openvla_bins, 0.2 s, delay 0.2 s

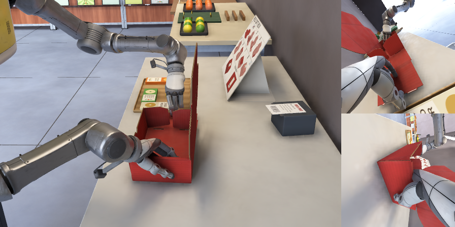R 1 165 1036, 72 66 24, 9 -43 90, 3, tips 19 53 132, 23 73 134, 6 72 133, -11 70 131. L 6 -3 1413, 3 94 35, 0 -35 94, 27, tips 15 -21 122, 17 -81 124, 7 -47 80, -11 -43 71. Base. Camera 627, -3 -90 -43

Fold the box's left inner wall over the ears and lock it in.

128 126 128 128 128 128 0 128 128 128 128 128 128 128 128 128 128 129 128 128 128 128 128 128 128 69 128 128 128 128 128 128 128 128 128 128 128 128 128 128 128
